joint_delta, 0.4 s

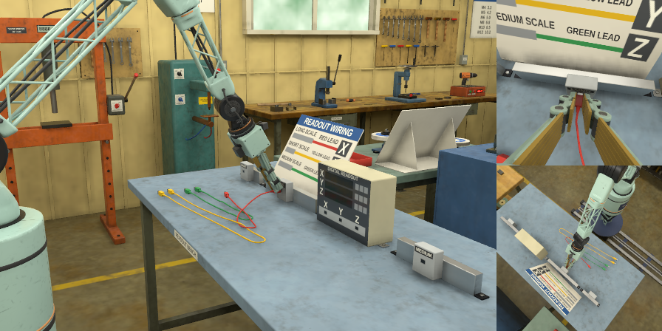R joints 69 42 110 20 -4 -13, 344 -846 66, 16 -49 -85, -97 -24 -4, 15. Torso joints 143. Base. Camera -1244 -380 537, 95 -22 -24, -23 -97 -1

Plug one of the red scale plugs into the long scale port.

R502506490438498559485 B500500500
